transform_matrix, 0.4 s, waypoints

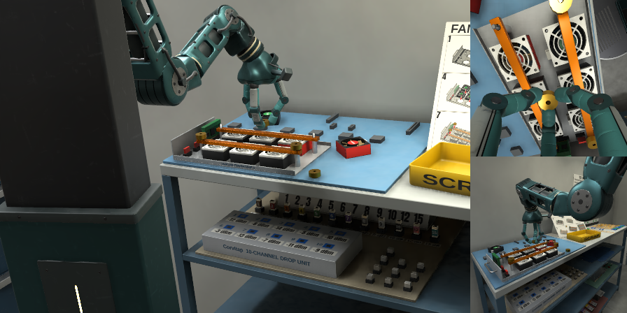R 480 -151 975, 0 0 -100, -41 91 0, 19, tips 0 -18 152, 15 9 152, -16 9 152. Base. Camera -959 -509 1444, 90 27 -35, 25 -96 -11
matrix: -0.912 -0.410 0.001 0.480 -0.410 0.912 0.003 -0.151 -0.002 0.002 -1.000 0.975; gripper: 0.019; thumb: 0.000 -0.018 0.152; index: 0.015 0.009 0.152; middle: -0.016 0.009 0.152
base: 0.000 0.000 0.000

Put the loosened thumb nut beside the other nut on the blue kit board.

matrix: -0.983 0.185 -0.006 0.426 0.185 0.983 -0.003 -0.239 0.005 -0.004 -1.000 0.976; gripper: 0.004; thumb: 0.000 -0.006 0.146; index: 0.004 -0.002 0.145; middle: -0.005 -0.002 0.145
